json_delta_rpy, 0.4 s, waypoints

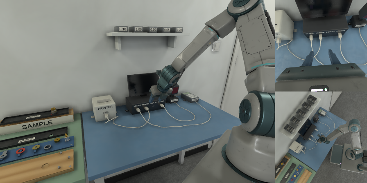R 547 -126 151, 53 -20 -82, -36 -93 0, 51. Camera 52 475 503, 68 -63 -36, -68 -73 0

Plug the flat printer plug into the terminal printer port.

{"done": true}
